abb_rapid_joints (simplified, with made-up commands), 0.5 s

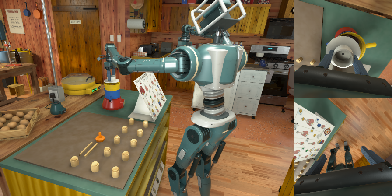R joints 119 37 -93 106 -63 98 -110, 396 -131 376, 0 0 -100, 0 -100 0, 110. L joints 80 43 -60 57 -109 105 50, 577 392 235, -1 0 -100, 63 -77 0, 58. Torso joints 484. Base. Camera -599 882 566, 77 -53 -36, -56 -83 3
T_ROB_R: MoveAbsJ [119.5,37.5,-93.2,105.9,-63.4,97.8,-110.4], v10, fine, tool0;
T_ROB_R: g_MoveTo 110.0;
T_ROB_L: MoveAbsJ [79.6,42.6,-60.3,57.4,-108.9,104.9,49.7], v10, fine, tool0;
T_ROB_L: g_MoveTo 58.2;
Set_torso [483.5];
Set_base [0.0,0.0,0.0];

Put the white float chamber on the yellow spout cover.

T_ROB_R: MoveAbsJ [119.5,37.5,-93.2,105.9,-63.4,97.7,-110.5], v10, fine, tool0;
T_ROB_L: MoveAbsJ [80.3,38.4,-61.4,51.5,-110.3,102.5,48.4], v50, fine, tool0;
T_ROB_L: g_MoveTo 53.4;
Set_base [-0.1,0.1,0.0];
